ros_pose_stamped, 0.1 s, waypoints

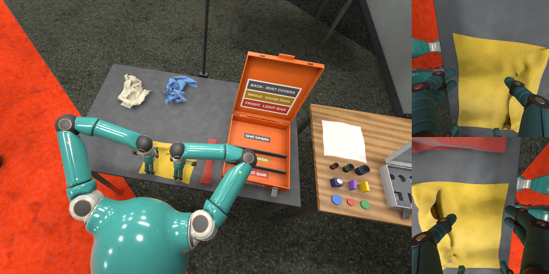R 371 -75 50, 0 -1 -100, -100 1 0, 87, tips 0 -52 146, 12 52 147, -12 52 146. L 375 74 49, 1 -1 -100, 100 0 1, 88, tips 0 53 146, 12 -52 146, -12 -52 147. Base. Camera 21 -215 1124, 46 3 -89, 16 -99 5
right_pose: {position: {x: 0.3710, y: -0.0750, z: 0.0497}, orientation: {x: 0.702, y: -0.712, z: 0.003, w: 0.000}}
right_gripper: {position: 0.0874}
right_thumb: {thumb_x: 0.0000, thumb_y: -0.0525, thumb_z: 0.1460}
right_index: {index_x: 0.0115, index_y: 0.0520, index_z: 0.1469}
right_middle: {middle_x: -0.0115, middle_y: 0.0521, middle_z: 0.1465}
left_pose: {position: {x: 0.3754, y: 0.0738, z: 0.0492}, orientation: {x: 0.709, y: 0.705, z: -0.001, w: 0.005}}
left_gripper: {position: 0.0880}
left_thumb: {thumb_x: 0.0000, thumb_y: 0.0530, thumb_z: 0.1459}
left_index: {index_x: 0.0115, index_y: -0.0523, index_z: 0.1463}
left_middle: {middle_x: -0.0115, middle_y: -0.0518, middle_z: 0.1468}
base: {forward: 0.0000, left: 0.0000, turn_left: 0.000}

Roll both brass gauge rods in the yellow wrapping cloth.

right_pose: {position: {x: 0.3695, y: -0.0750, z: 0.0494}, orientation: {x: 0.700, y: -0.715, z: 0.001, w: 0.000}}
right_gripper: {position: 0.0868}
right_thumb: {thumb_x: 0.0000, thumb_y: -0.0523, thumb_z: 0.1458}
right_index: {index_x: 0.0115, index_y: 0.0519, index_z: 0.1469}
right_middle: {middle_x: -0.0115, middle_y: 0.0518, middle_z: 0.1465}
left_pose: {position: {x: 0.3738, y: 0.0739, z: 0.0490}, orientation: {x: 0.712, y: 0.702, z: -0.003, w: 0.003}}
left_gripper: {position: 0.0885}
left_thumb: {thumb_x: 0.0000, thumb_y: 0.0522, thumb_z: 0.1458}
left_index: {index_x: 0.0115, index_y: -0.0525, index_z: 0.1470}
left_middle: {middle_x: -0.0115, middle_y: -0.0514, middle_z: 0.1475}
base: {forward: -0.0003, left: 0.0002, turn_left: 0.000}
